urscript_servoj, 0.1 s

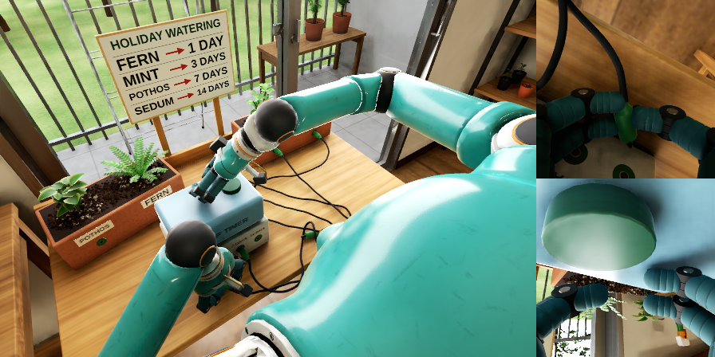R joints 90 37 -64 118 50 -69 -37, 465 104 170, 45 53 -72, -75 66 2, 26, tips 0 -22 129, 12 22 130, -12 21 130. L joints 33 40 -27 143 51 -113 2, 303 149 22, 12 -16 -98, -38 91 -20, 4, tips 0 12 128, 12 -8 129, -12 -11 131. Torso joints 446. Base. Camera 6 221 616, 61 -38 -70, -55 -83 -2
servoj([1.5793, 0.6542, -1.1163, 2.0526, 0.8735, -1.2081, -0.6450]) # right
rq_move(202) # right
set_thumb([0.000, -0.022, 0.129]) # right
set_index([0.012, 0.022, 0.130]) # right
set_middle([-0.012, 0.021, 0.130]) # right
servoj([0.5819, 0.7067, -0.4715, 2.5031, 0.8824, -1.9664, 0.0305]) # left
rq_move(247) # left
set_thumb([0.000, 0.012, 0.128]) # left
set_index([0.012, -0.008, 0.129]) # left
set_middle([-0.012, -0.011, 0.131]) # left
set_torso([0.446])
set_base([0.000, 0.000, 0.0000])

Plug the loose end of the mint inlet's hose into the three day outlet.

servoj([1.5739, 0.6473, -1.1268, 2.0481, 0.8589, -1.2084, -0.6422]) # right
rq_move(194) # right
set_thumb([0.000, -0.023, 0.129]) # right
set_index([0.012, 0.029, 0.135]) # right
servoj([0.5521, 0.6640, -0.4356, 2.5057, 0.8495, -2.0103, -0.0158]) # left
rq_move(255) # left
set_thumb([0.000, -0.002, 0.120]) # left
set_index([0.012, 0.002, 0.123]) # left
set_middle([-0.012, 0.003, 0.123]) # left
set_base([0.000, 0.000, 0.0003])
